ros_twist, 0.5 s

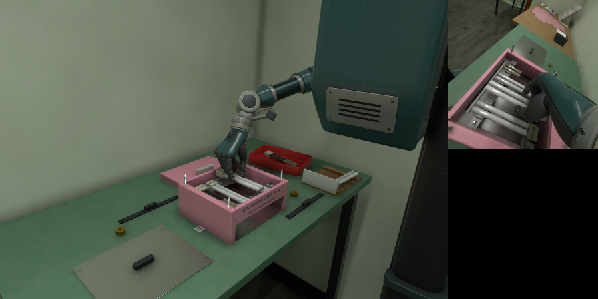R 404 -88 905, -18 -6 -98, 6 100 -7, 12, tips 15 28 124, 15 65 126, 7 45 62, -10 42 57, -21 39 53. Camera -114 592 1322, 60 -71 -36, -76 -65 3

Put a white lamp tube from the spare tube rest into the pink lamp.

twist: {linear: {x: 0.002, y: 0.000, z: -0.015}, angular: {x: -0.01, y: -0.02, z: 0.00}}
gripper: {position: 0.000}
thumb: {thumb_x: 0.000, thumb_y: 0.000, thumb_z: 0.000}
index: {index_x: 0.000, index_y: 0.000, index_z: 0.000}
middle: {middle_x: 0.000, middle_y: 0.000, middle_z: 0.000}
ring: {ring_x: 0.000, ring_y: 0.000, ring_z: 0.000}
little: {little_x: 0.000, little_y: 0.000, little_z: 0.000}
